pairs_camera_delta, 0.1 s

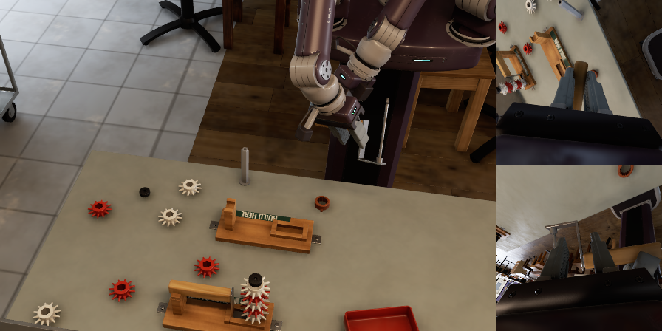R 223 -58 1317, 48 54 69, -74 -19 65, 36. L 181 -114 1403, -48 72 50, 67 -7 74, 19. Base. Camera 2001, 1 -71 -71

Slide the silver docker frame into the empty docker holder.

R: position x=-21 y=-18 z=-12 rotation rx=-2.0 ry=-2.9 rz=+0.7 | L: position x=+0 y=+0 z=+0 rotation rx=-0.2 ry=-0.1 rz=-0.1 grip=-19
